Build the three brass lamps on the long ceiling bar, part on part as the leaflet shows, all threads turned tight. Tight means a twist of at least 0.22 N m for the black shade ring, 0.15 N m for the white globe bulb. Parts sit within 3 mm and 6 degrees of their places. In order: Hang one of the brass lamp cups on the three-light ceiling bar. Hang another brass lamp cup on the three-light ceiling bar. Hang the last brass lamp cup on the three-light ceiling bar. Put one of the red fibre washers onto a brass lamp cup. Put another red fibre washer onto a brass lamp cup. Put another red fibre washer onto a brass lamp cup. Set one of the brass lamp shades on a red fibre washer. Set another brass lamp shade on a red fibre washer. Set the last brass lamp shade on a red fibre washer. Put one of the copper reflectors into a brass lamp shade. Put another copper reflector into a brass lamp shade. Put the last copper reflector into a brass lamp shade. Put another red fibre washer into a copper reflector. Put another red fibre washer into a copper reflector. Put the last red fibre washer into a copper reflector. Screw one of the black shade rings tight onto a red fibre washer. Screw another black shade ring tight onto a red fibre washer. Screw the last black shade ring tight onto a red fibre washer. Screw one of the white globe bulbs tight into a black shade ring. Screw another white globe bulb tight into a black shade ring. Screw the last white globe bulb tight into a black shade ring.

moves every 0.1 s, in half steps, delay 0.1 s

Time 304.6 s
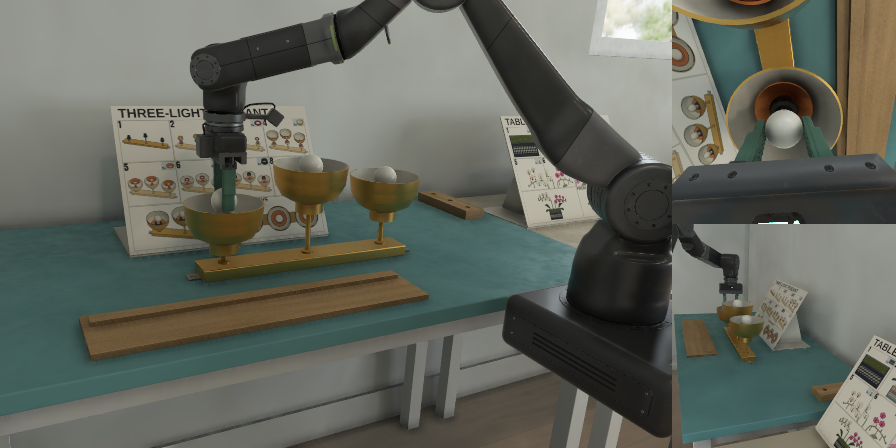C518 R451578507500600500540500409043e531481480

R500498500500620500500
R500498500502620501500
R500498500502620501500
R500498500502620501500
R500498500500622500500
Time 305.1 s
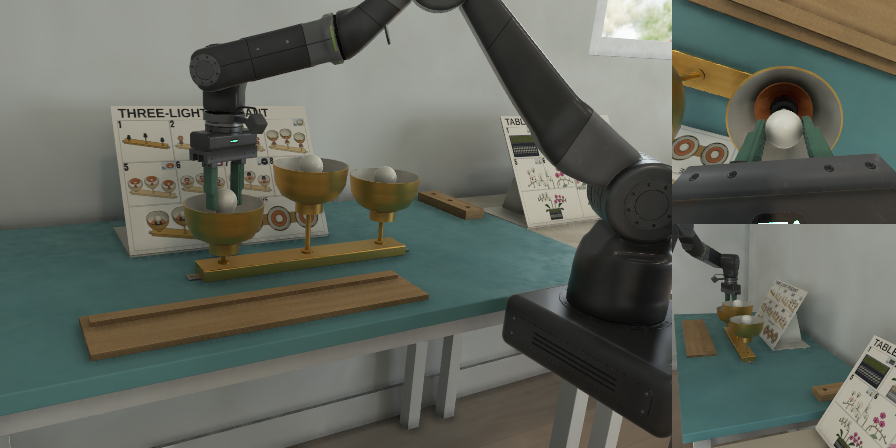C518 R451578507500600500428500430043e531481480

R500498500500622500500
R500498500500620500500
R500498500502620501500
R500498500502622501500
R500498500500622500500
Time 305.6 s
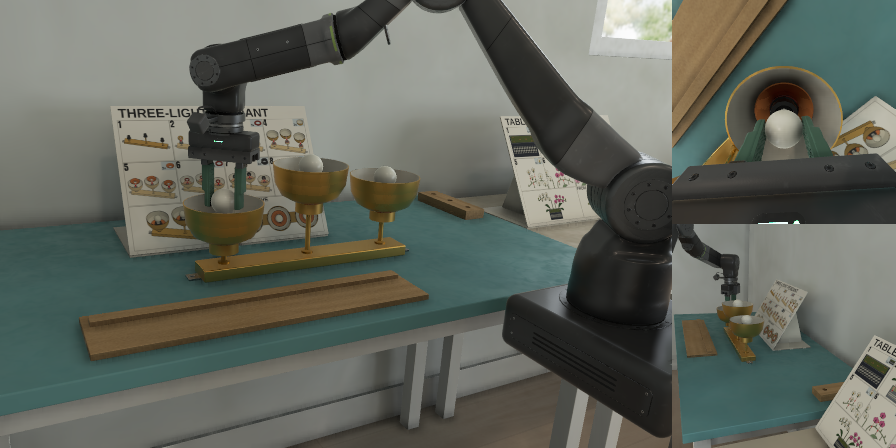C518 R451578507500600500403500523043e531481480

R500498500500620500500
R500498500500620500500
R500498500499612502500
R500498500500572503500
R500498500502528501500
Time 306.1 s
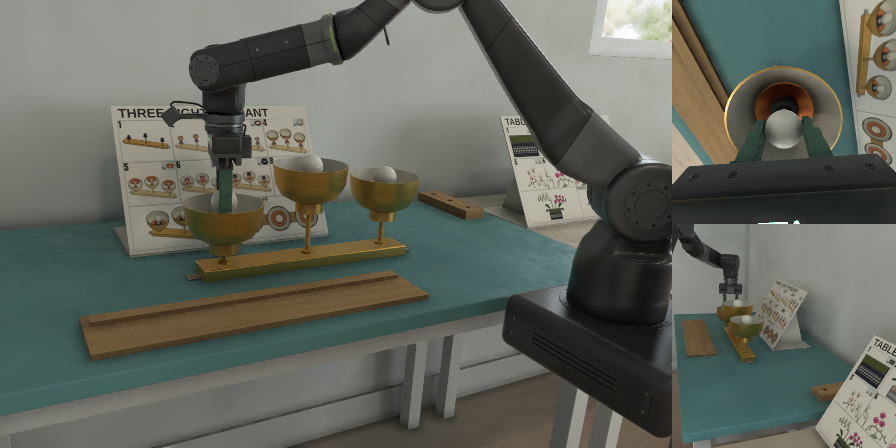C518 R451578507500600500482500598043e531482480

hold
hold
R500498500500498500510
R500498500500498500508
hold
hold
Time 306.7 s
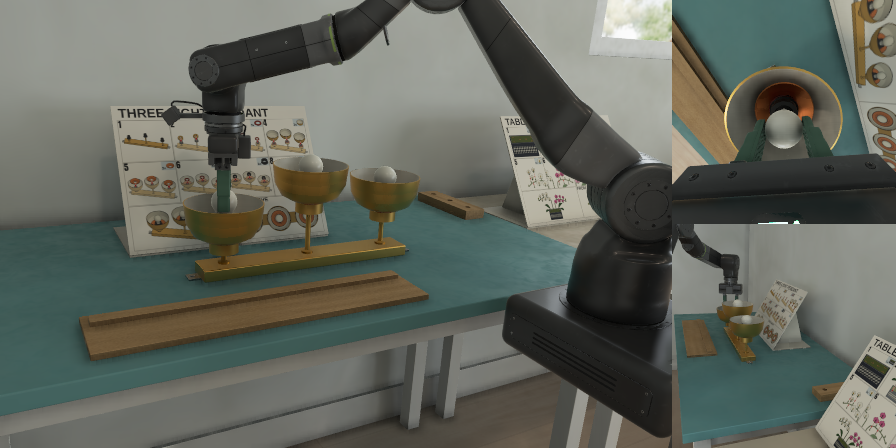C518 R451578507501600500487500599049e531482480

R503498500499492502500
R503498500499450502500
R503498500502406501500
R503498500502384501500
R504498498500378500500
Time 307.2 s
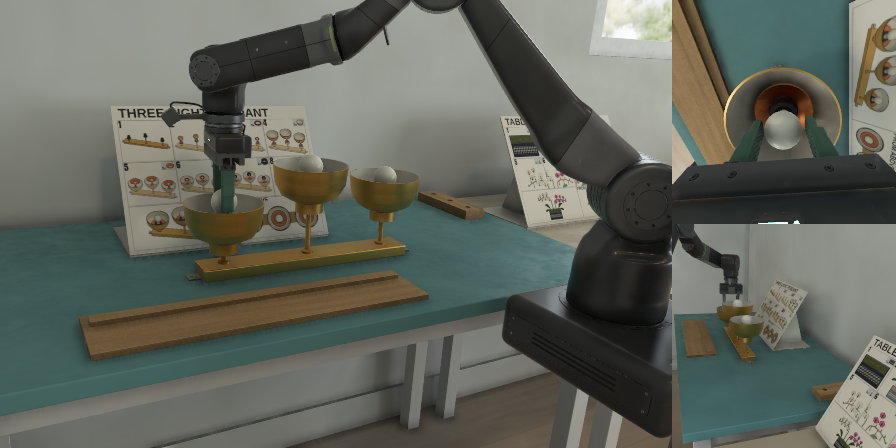C518 R451578507500600500454500589051e531482480

R503498500500378500500
R503498500500378500500
R503498500500378500500
R503498500500380500500
R503498500500380500500
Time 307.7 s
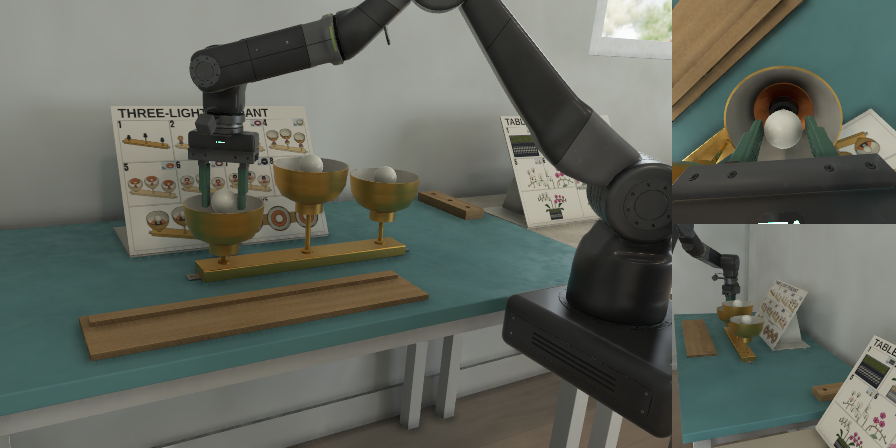C518 R451578507500600500400500497051e531481480

R503498500500378500500
R503498500500378500500
R501498498500378500500
R501498498502378501500
R503498500502378501500
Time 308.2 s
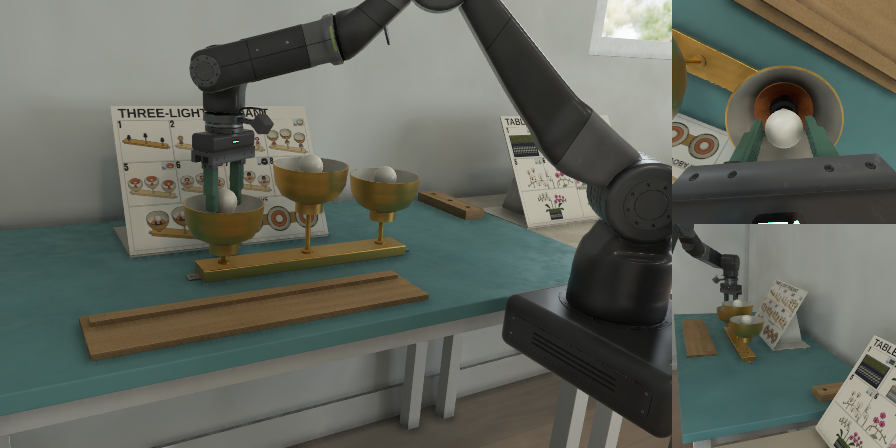C518 R451578507500600500458500409051e531482480

R503496500500378500500
R503496500500380500500
R503498500500380500500
R503498500500378500500
R501498498500378500500
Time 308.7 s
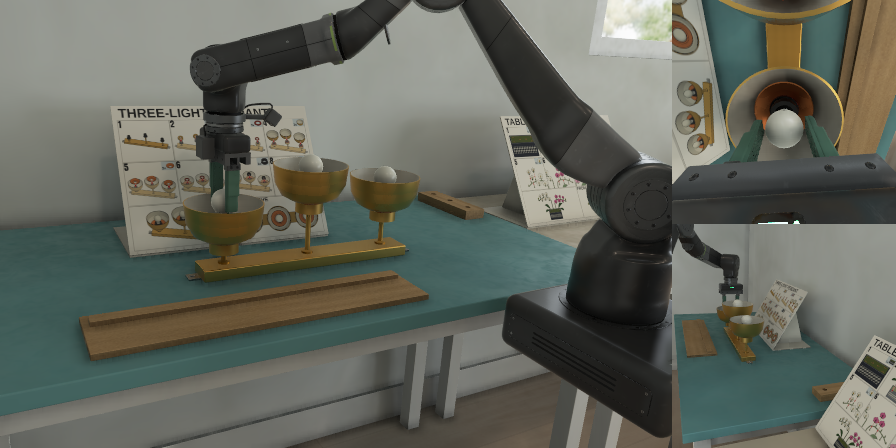C518 R451578507500600500563500423051e531481480

R501498498502378501500
R503498500502378501500
R503498500500386500497
R503498500500428500497
R503498500500474500497
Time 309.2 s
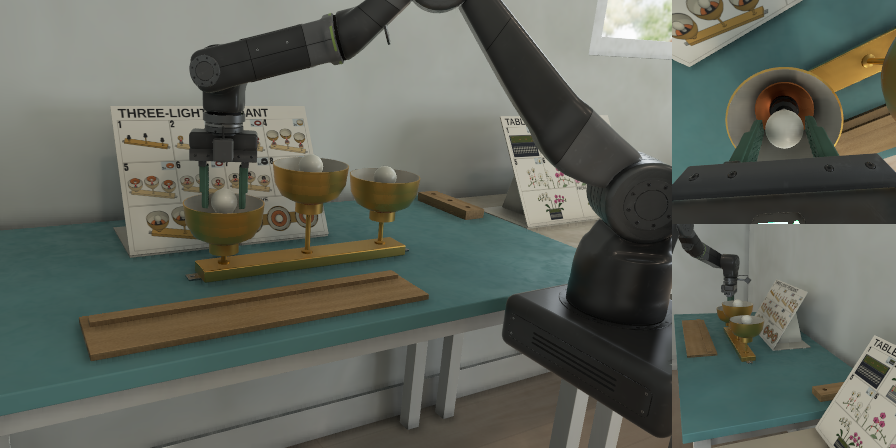C518 R451578507500600500598500521051e531481480

R503498500500496500497
hold
R501498498500500500497
hold
R501498498500500500497
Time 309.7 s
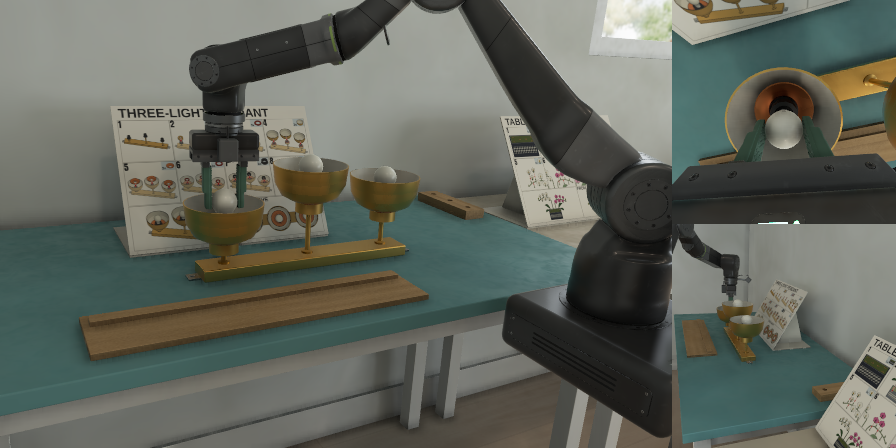C518 R451578507500600500594500533044e531482480

hold
R501498498502500501497
R501498498502510501497
R501498498499550502497
R501498498499594502497
R501498498500618500497
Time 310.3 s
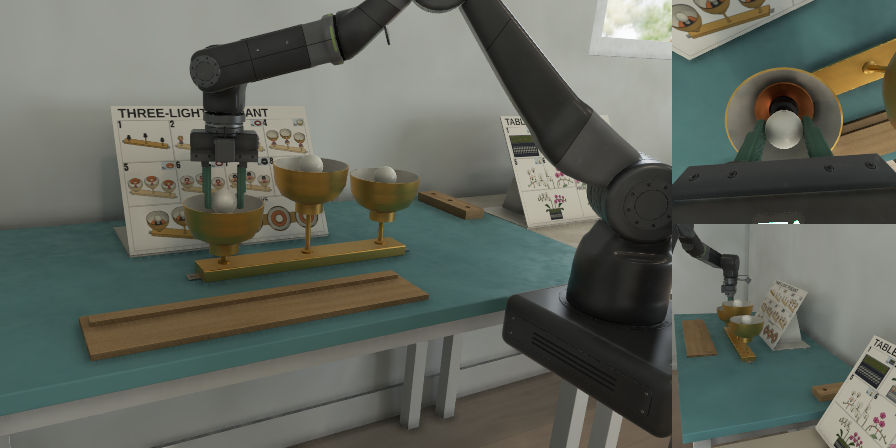C518 R451578507500600500600500509043e531481480

R501498498500622500497
R501498498499622502500
R500498500499622502497
R500498500500622500500
R500498500500622500500
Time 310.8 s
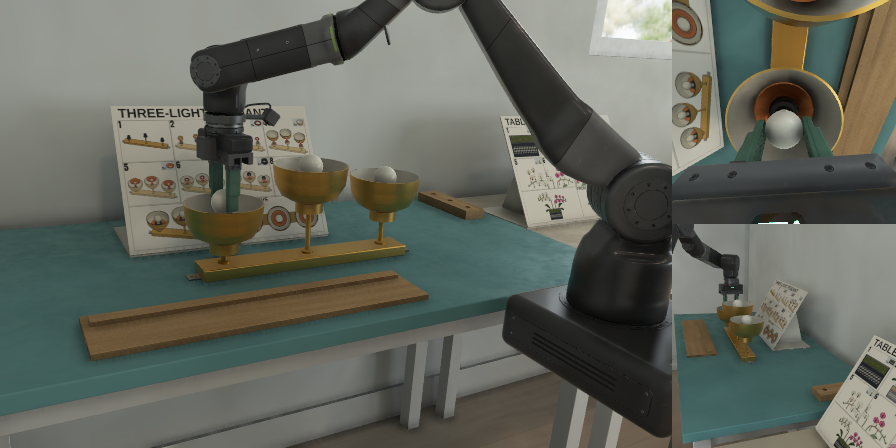C518 R451578507500600500553500415043e531481480

R500498500500622500500
R500498500502622501497
R500498500502622501497
R500498500500622503500
R500498500502624501500
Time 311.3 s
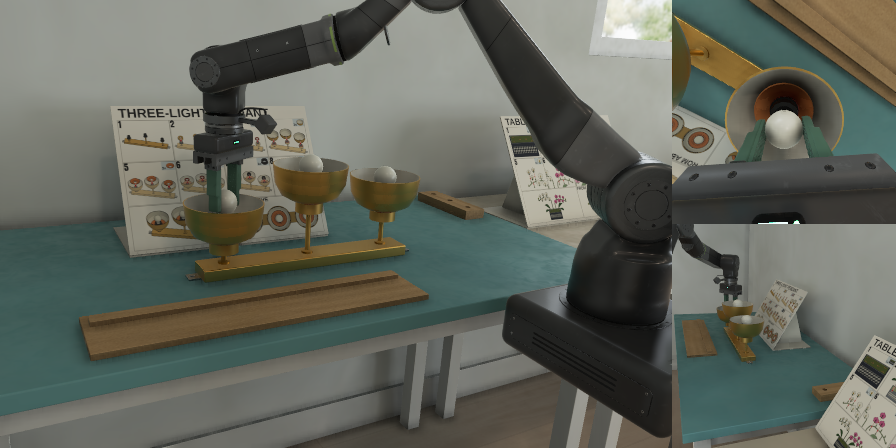C518 R451578507500600500457500410043e531482480

R500498500500624500500
R500498500499622502500
R500498500500620500500
R500498500500622500500
R500498500502622501500
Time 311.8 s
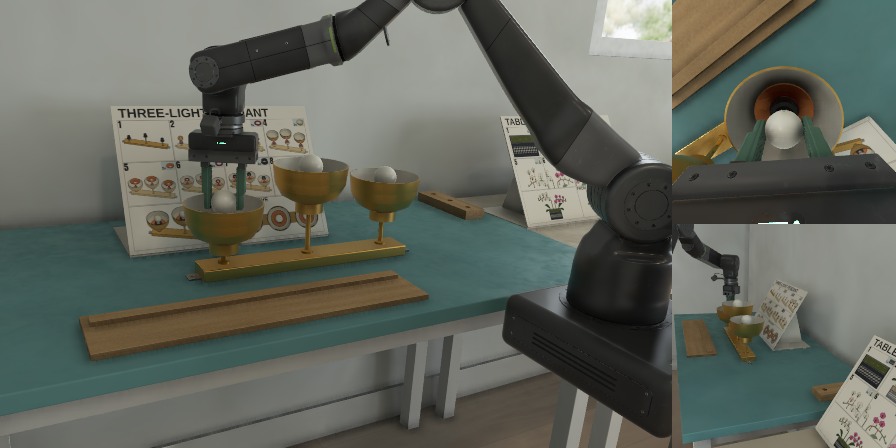C518 R451578507500600500400500500043e531482480

R502498501502622501500
R502498501502622501500
R502498501500622503500
R500498500500614503497
R500498500500572500500
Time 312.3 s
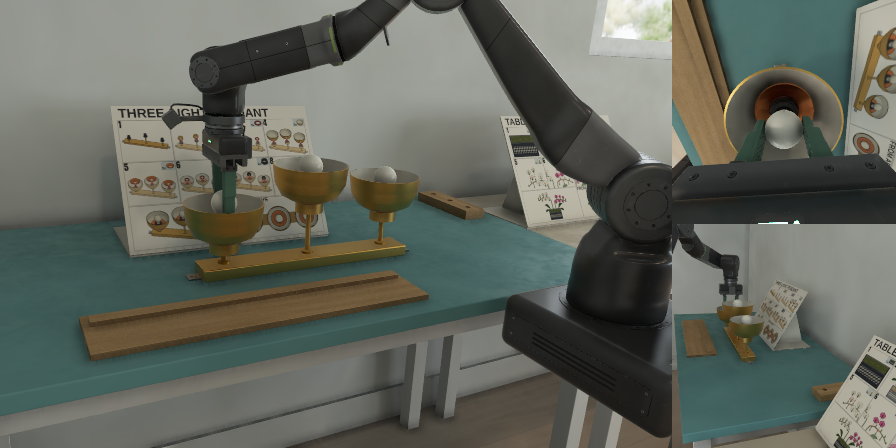C518 R451579507500600500466500594043e531482480

R502498501500526500500
hold
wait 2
R501498498502500501497
hold
hold
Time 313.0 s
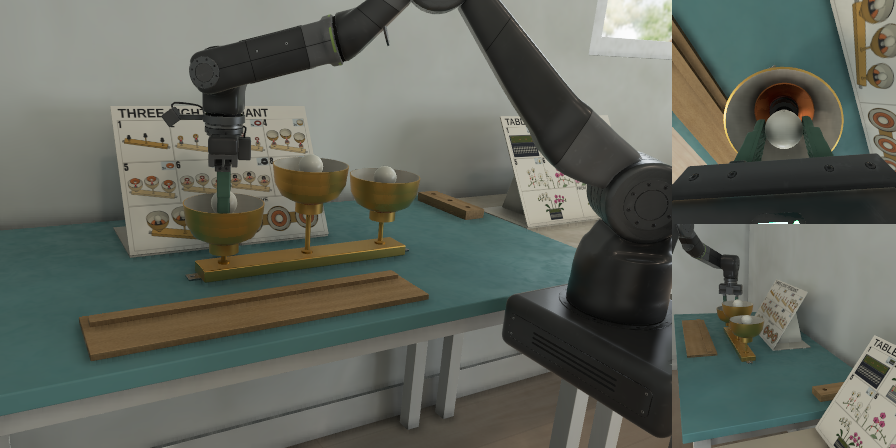C518 R451579507500600500487500599043e531482480

hold
R502498501500500500497
R502498501500500500507
hold
hold
hold
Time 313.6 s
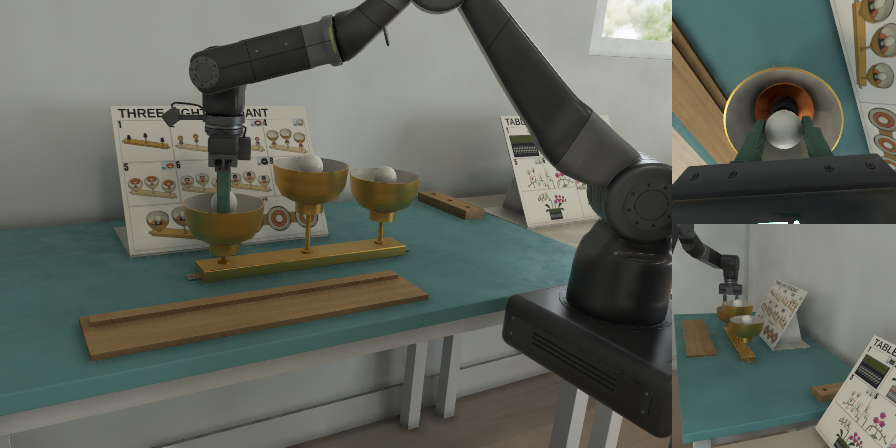C518 R451579507500600500487500599043e531482480

hold
hold
R504498498500472500500
R503498500500426500500
R501498498500392500500
